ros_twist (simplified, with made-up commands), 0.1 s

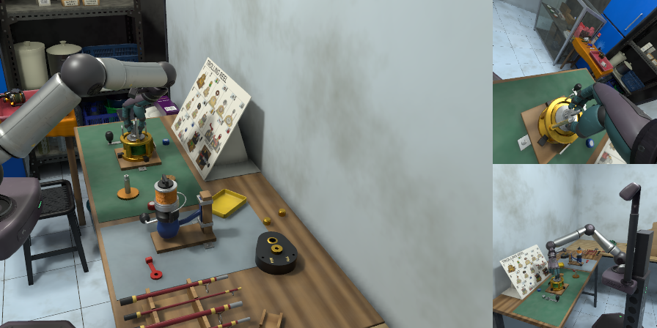R 364 436 107, -5 -1 -100, -80 59 3, 20, tips 15 26 125, 24 62 126, 7 61 125, -11 43 56, -22 42 51. Base. Camera 639 -1053 794, 5 88 -48, 100 -5 3

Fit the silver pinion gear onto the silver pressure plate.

twist: {linear: {x: 0.000, y: 0.000, z: 0.000}, angular: {x: 0.00, y: 0.00, z: 0.00}}
gripper: {position: 0.031}
thumb: {thumb_x: 0.000, thumb_y: 0.000, thumb_z: 0.000}
index: {index_x: 0.000, index_y: 0.016, index_z: -0.001}
middle: {middle_x: 0.002, middle_y: 0.016, middle_z: -0.002}
ring: {ring_x: 0.001, ring_y: -0.007, ring_z: 0.016}
little: {little_x: 0.000, little_y: -0.012, little_z: 0.021}
cmd_vel: {linear: {x: 0.000, y: 0.000}, angular: {z: 0.00}}
